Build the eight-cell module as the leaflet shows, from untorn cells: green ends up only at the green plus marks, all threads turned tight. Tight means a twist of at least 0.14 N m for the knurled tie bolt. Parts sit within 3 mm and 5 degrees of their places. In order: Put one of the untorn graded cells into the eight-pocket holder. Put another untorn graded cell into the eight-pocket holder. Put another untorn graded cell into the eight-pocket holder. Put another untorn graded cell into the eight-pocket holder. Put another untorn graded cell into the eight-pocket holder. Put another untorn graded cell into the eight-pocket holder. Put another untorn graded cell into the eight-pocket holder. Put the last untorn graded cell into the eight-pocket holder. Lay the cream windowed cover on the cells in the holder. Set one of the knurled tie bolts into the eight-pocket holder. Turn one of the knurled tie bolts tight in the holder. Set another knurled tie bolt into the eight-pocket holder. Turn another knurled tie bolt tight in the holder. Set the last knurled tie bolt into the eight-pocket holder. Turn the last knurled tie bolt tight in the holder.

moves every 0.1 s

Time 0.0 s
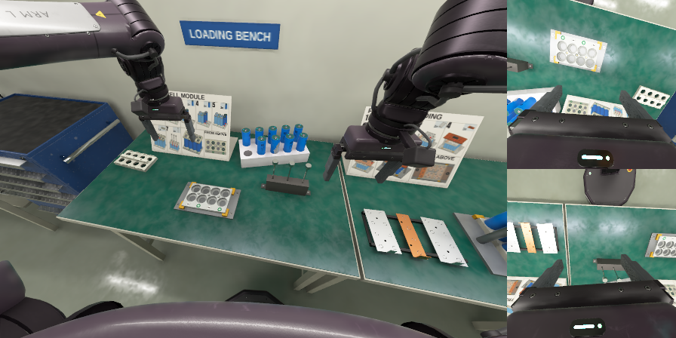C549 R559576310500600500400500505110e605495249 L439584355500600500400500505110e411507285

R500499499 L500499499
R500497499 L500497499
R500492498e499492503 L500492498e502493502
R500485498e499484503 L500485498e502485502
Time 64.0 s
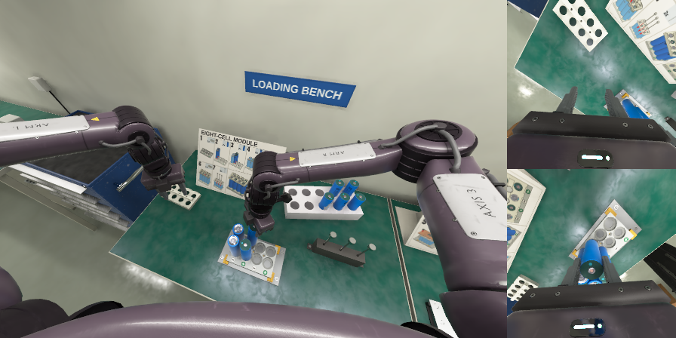C549 R503644307491599496543500410039e578549302 L433627330500600500596500529053e387533277

R497510496
R496511496
R497508498
R499505498
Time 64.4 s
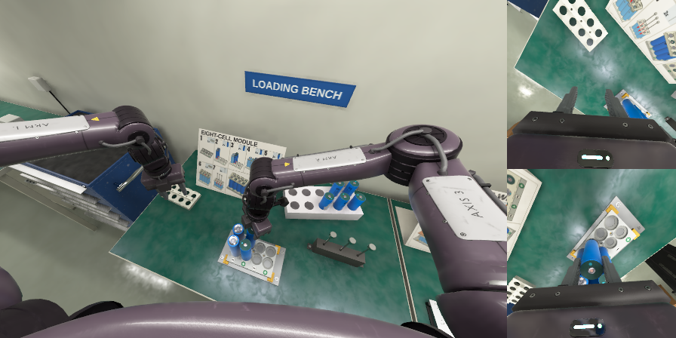C549 R501649306491600496544500410039e576552303 L433627330500600500596500529053e387533277

R501502498
R503501499
R504500500
R504500501
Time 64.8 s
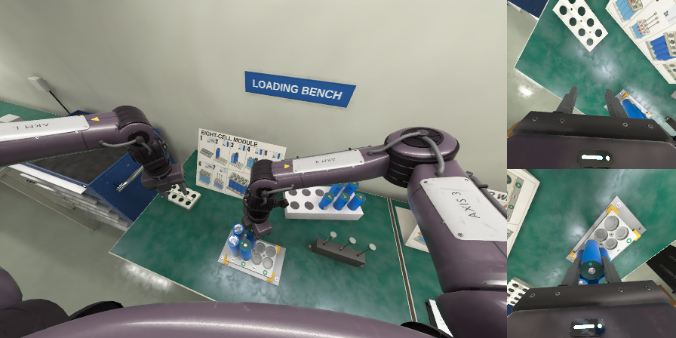C549 R502651306491599495544500410039e576553303 L433627330500600500596500529053e387533277

R504500501
R502501499501500498500
R499502498502500495500
R497503497503500494500
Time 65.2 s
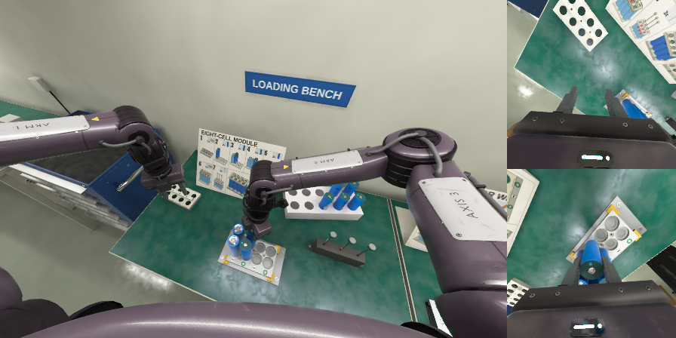C549 R501652306492600496544500410039e574553303 L433627330500600500596500529053e387533278

R496502496504500494500
R497502496503500495500
R498501497502500496500
hold
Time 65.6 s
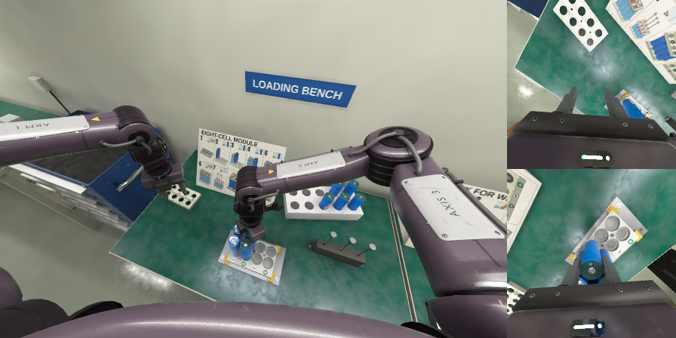C549 R500653305500600500544500410039e567554304 L433627330500600500596500530053e387533278

hold
hold
R501501499500500500513
hold
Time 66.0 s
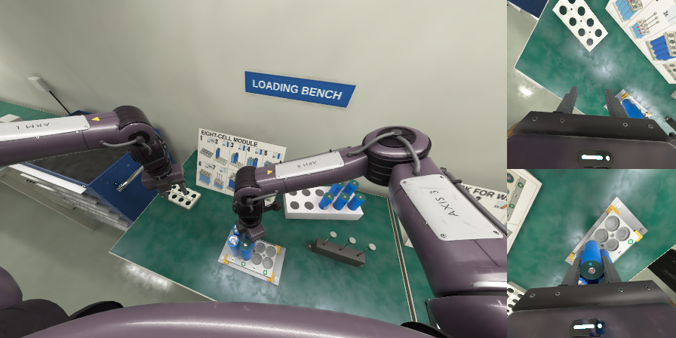C549 R499653305500600500544500410039e566554304 L433627330500600500596500529053e387533278

hold
hold
R501501499
hold
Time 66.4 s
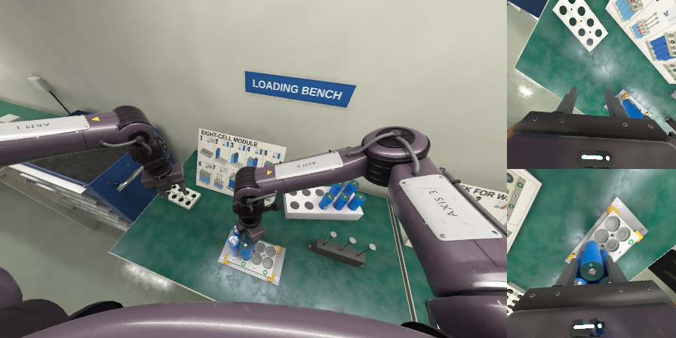C549 R499654305500600500544500410052e566554304 L433627330500600500596500529053e387533278

R501490498
R501473498e502483500 Le502500502
R508465502500498500500e506469498
R520467506500495500500e515463495
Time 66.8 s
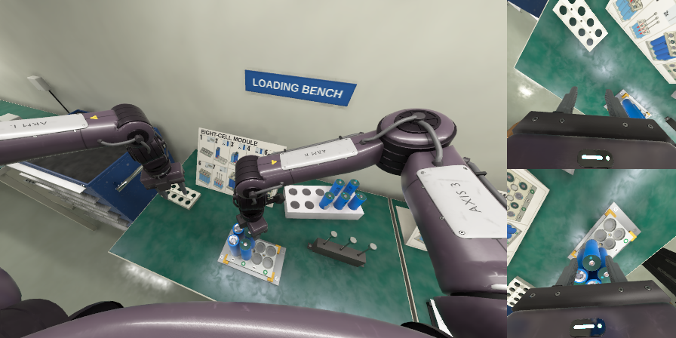C549 R502641306500600500546500411052e568545304 L433626330500600500596500529053e387532277

R533477511500492500500
R543490515500490500500
R548500517500488500500
R548502518500487500500
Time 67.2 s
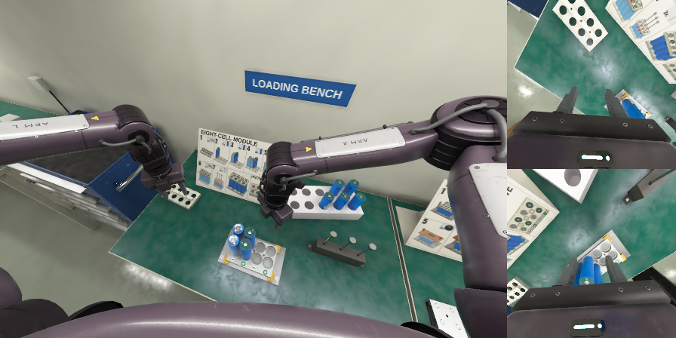C549 R520638313500600500560500420052e583538299 L433626330500600500596500529053e387532278

R548502518500488500500
R547501517500488500500
R547501517500487500500
R548501517500487500500
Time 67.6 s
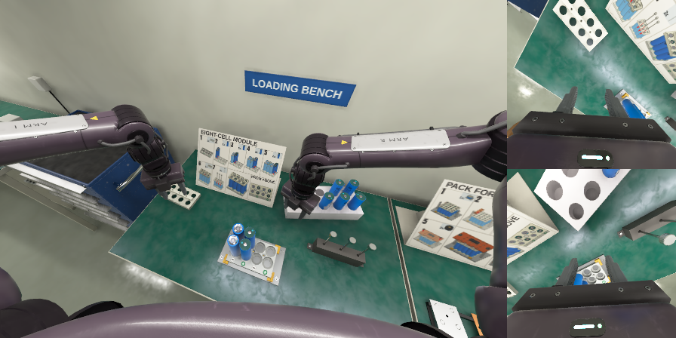C549 R541639322500600500574500433052e598536292 L433626330500600500596500529053e387532277

R549502517500488499500
R549502518500488499500
R548501518501487500500
R547501517501487500500
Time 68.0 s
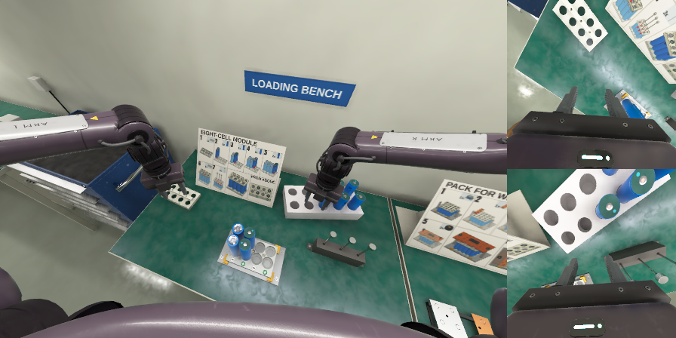C549 R562640330500600500586500449052e608536284 L433626330500600500596500529053e386532277

R547501517500487500500
R547501518500488500500e512511491
R548501518500488500500
R548502517500488500500
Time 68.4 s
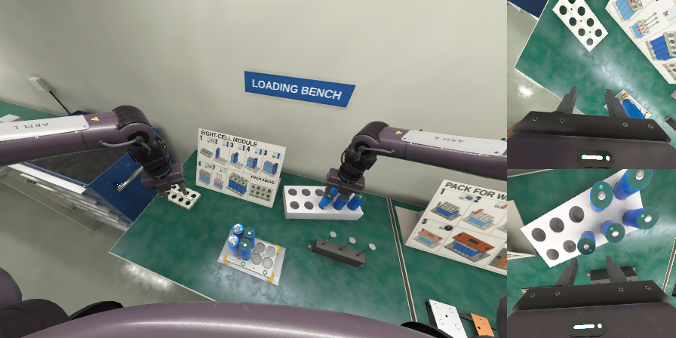C549 R583642338499600499594500465052e613539279 L433627330500600500596500529053e386533278

R543501516501488499500e502507499
R537501513501490499500e501507500
R525500508500493500500e498504503
R511499503
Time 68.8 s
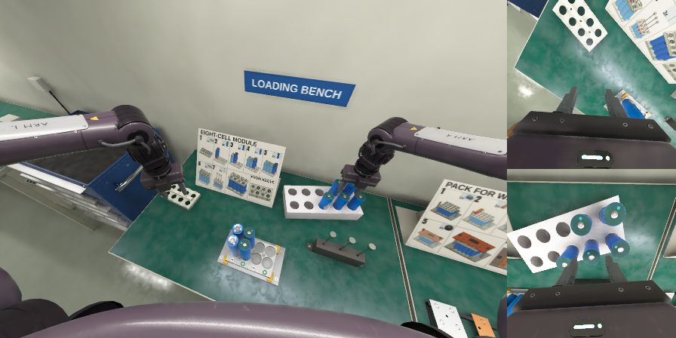C549 R596642344499600500598501478052e614541278 L433627330500600500596500529053e386532277

hold
R499499499
hold
hold
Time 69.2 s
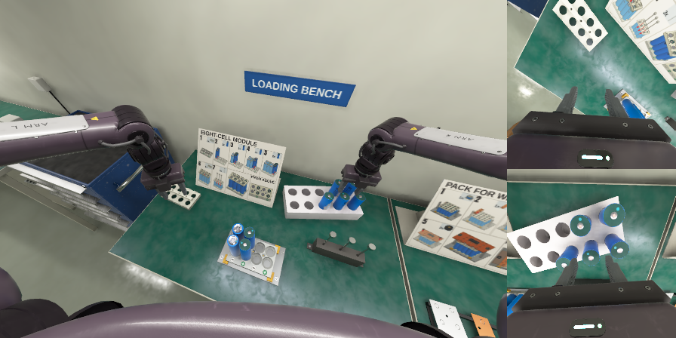C549 R596642344500600500598500478052e615541278 L433627330500600500596500529053e386532277

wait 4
R498499498
hold
hold
hold
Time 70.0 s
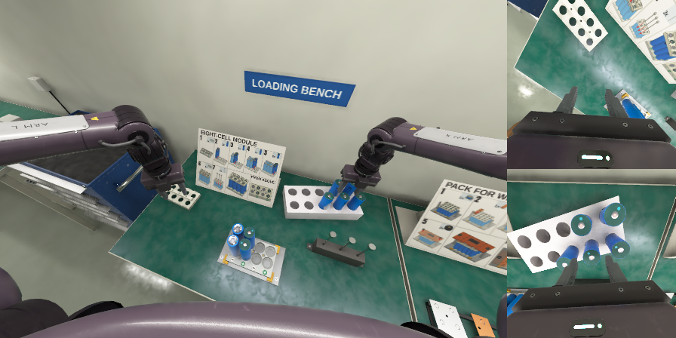C549 R596642344500600500598500478052e615541278 L433627330500600500596500529053e386532277

R499512499
R499524499
R499528498
R499524499
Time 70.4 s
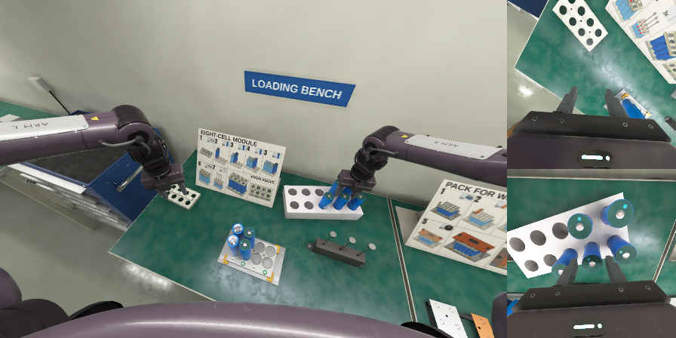C549 R596650344500600500598500478052e613545280 L433627330500600500596500529053e386532277

R500515499501500499500
hold
hold
hold
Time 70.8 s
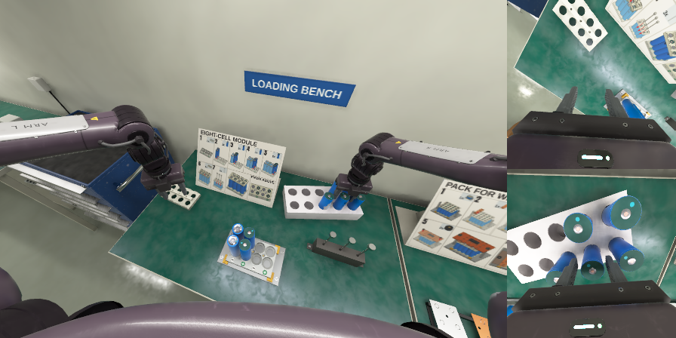C549 R596654344500600500598500478052e613547281 L433627330500600500596500529053e386532277

R500499498500500500460
R500499499500500500460
R500499499500500500460
hold
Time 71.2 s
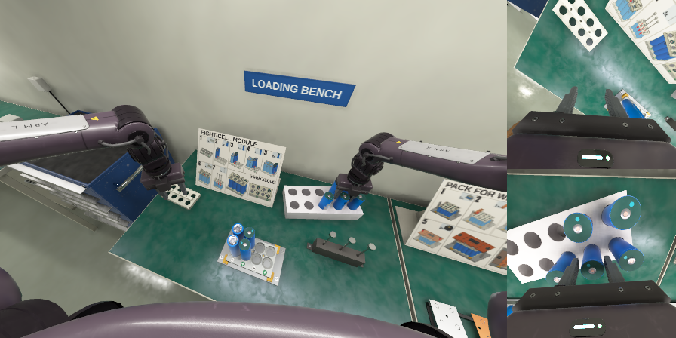C549 R596654344500600500598500478040e613547281 L433627330500600500596500529053e386532277

R500499498500500500460
R499499498500500500490
R499496498500500500490 L502499498500500499500
R499480499500500500490 L515495499501502491500
